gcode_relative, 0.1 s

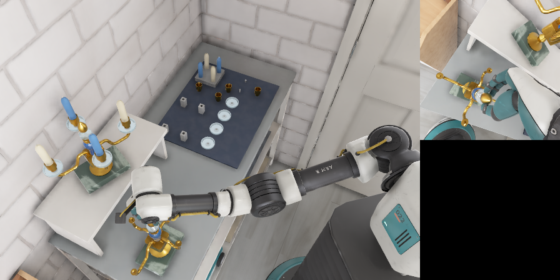R 637 -267 252, -27 31 -91, 62 -67 -41, 20, tips 15 28 125, 24 63 125, 6 63 125, -9 40 60, -21 39 54. Base. Camera 565 196 1272, -14 -56 -82, -97 25 -1

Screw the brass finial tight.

G91 G1 X-0.3 Y-0.2 Z0.2 A0.1 B-0.2 C-11.4 S5.4
M100 (index) 0.0 -1.0 -1.0
